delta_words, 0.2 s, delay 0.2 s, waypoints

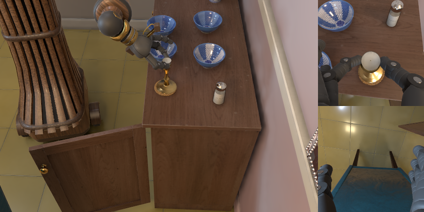R -712 791 606, 0 100 0, 98 0 18, 126, tips 0 -75 145, 23 74 147, 0 74 147, -23 74 147. L 13 787 878, 72 69 5, 0 6 -100, 25, tips 0 22 145, 23 -78 145, 0 -21 146, -23 -77 145. Camera 1236, -1 76 65, 100 1 0

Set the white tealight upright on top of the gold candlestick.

R left 1 near 1 tipaway 0 L right 0 tipnear 1 open 7t500512504i500501501m500492503
